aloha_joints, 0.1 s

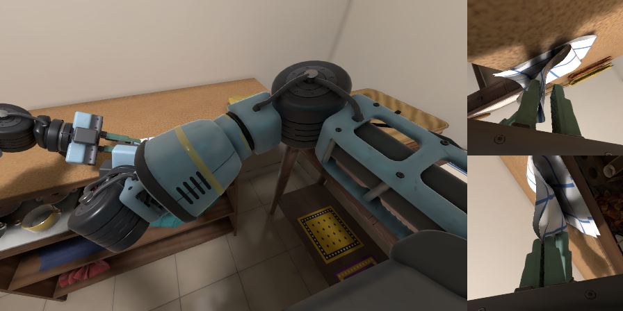R joints 133 -4 -107 100 25 -96 -139, 582 91 909, 96 0 -28, -26 34 -90, 2. L joints 124 41 -93 79 -36 54 -111, 627 109 891, 5 -86 -51, 78 -29 56, 16. Torso joints 287. Base. Head -19 45. Camera 227 -26 1191, 67 -23 -70, -32 -95 0
[2.159, 0.721, -1.624, 1.371, -0.629, 0.934, -1.930, 0.14, 2.320, -0.068, -1.867, 1.742, 0.430, -1.667, -2.423, 0.02, 0.287, 0.000, 0.000, 0.000, -0.329, 0.781]

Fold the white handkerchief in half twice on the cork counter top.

[2.174, 0.688, -1.632, 1.321, -0.653, 0.967, -2.078, 0.14, 2.322, -0.090, -1.904, 1.730, 0.410, -1.666, -2.445, 0.00, 0.288, 0.000, 0.000, 0.000, -0.326, 0.781]
